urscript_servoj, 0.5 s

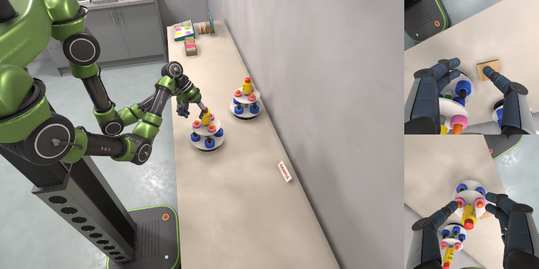R joints -55 30 91 -42 -108 -117, 449 191 290, 0 0 -100, -90 44 0, 49, tips 0 -34 145, 12 32 146, -12 32 146. L joints 24 -9 116 -24 -74 -142, 405 412 131, 0 0 -100, 47 88 0, 41, tips 0 30 146, 12 -29 147, -12 -28 146. Torso joints 780. Base. Camera 438 -641 1044, 3 68 -73, 99 -13 -7
servoj([-0.9678, 0.5322, 1.5868, -0.7330, -1.8927, -2.0420]) # right
rq_move(156) # right
set_thumb([0.000, -0.034, 0.145]) # right
set_index([0.012, 0.032, 0.146]) # right
set_middle([-0.012, 0.032, 0.146]) # right
servoj([0.4118, -0.1616, 2.0167, -0.4272, -1.2953, -2.4777]) # left
rq_move(172) # left
set_thumb([0.000, 0.030, 0.146]) # left
set_index([0.012, -0.029, 0.147]) # left
set_middle([-0.012, -0.028, 0.146]) # left
set_torso([0.780])
set_base([0.000, 0.000, 0.0000])

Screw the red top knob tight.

servoj([-0.9683, 0.4567, 1.7198, -0.7220, -1.8898, -2.1451]) # right
rq_move(155) # right
set_thumb([0.000, -0.033, 0.145]) # right
set_index([0.012, 0.033, 0.146]) # right
servoj([0.4122, -0.1607, 2.0151, -0.4274, -1.2945, -2.4778]) # left
rq_move(173) # left
set_thumb([0.000, 0.029, 0.145]) # left
set_base([0.000, 0.000, 0.0001])
